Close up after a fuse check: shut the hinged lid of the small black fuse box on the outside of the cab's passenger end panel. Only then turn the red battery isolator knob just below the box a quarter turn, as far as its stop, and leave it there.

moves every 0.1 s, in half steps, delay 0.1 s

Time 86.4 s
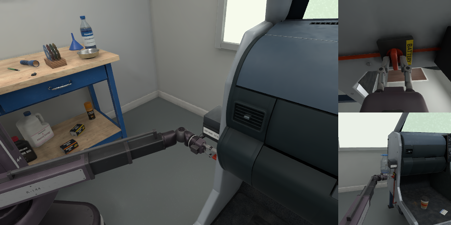C533 R543644392570500429495400496029e486644417

hold
R498500502
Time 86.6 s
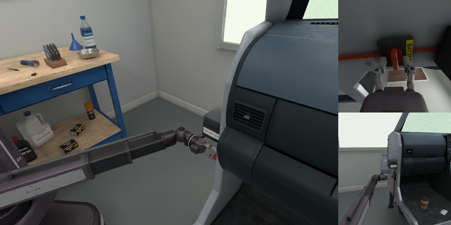C533 R543644392570500429495400495036e486644417

R490500508
R482500519
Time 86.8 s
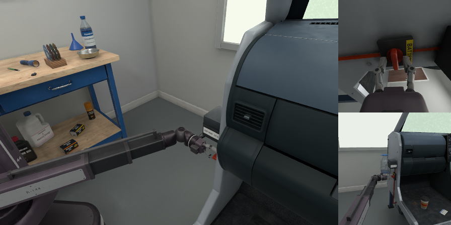C533 R542644392570500429495400495036e486644417

R464500538
R447500553
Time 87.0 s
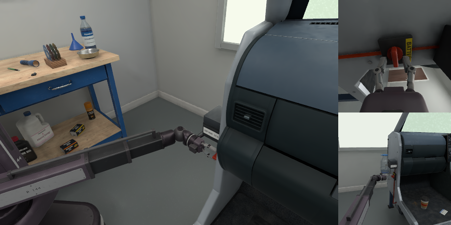C533 R540645394570500429495400495036e484644419

R438498559
R443498556
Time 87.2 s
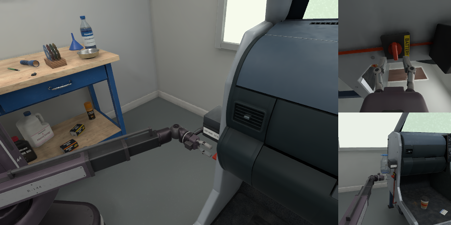C533 R535645400570500429495400495036e479644424

R457500543
R474500528
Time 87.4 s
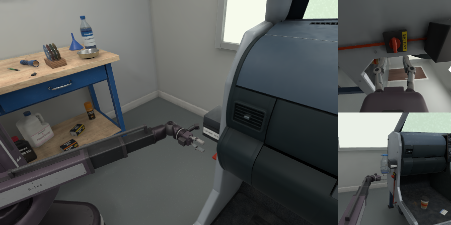C533 R528644407570500429495400495036e473644429

R488500512500500500500
hold
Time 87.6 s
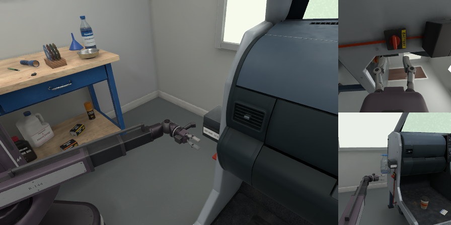C533 R525644410570500429495400495036e470644432

hold
hold
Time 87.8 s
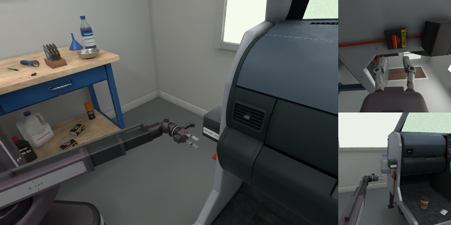C533 R524644410570500429495400495036e469644432

hold
hold
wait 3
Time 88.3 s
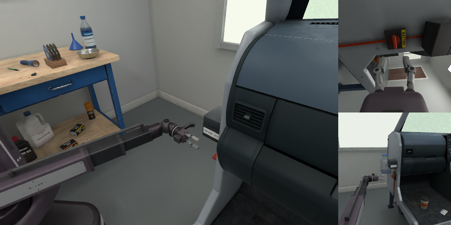C533 R524644410570500429495400495036e469644432

hold
hold
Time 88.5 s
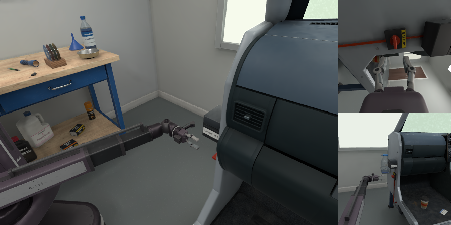C533 R525644410570500429495400495036e469644432

hold
hold
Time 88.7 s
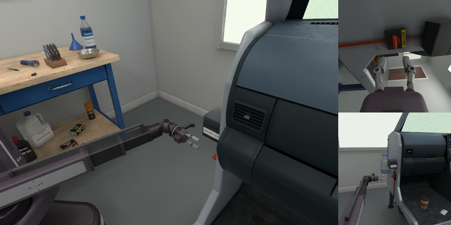C533 R525644410570500429495400495036e469644432

hold
hold
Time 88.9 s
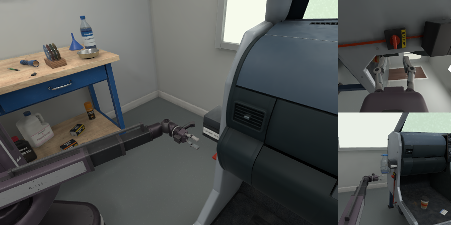C533 R525644410570500429495400495036e469644432

hold
hold
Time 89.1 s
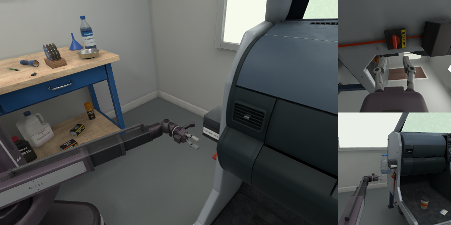C533 R525644410570500429495400495036e469644432

done
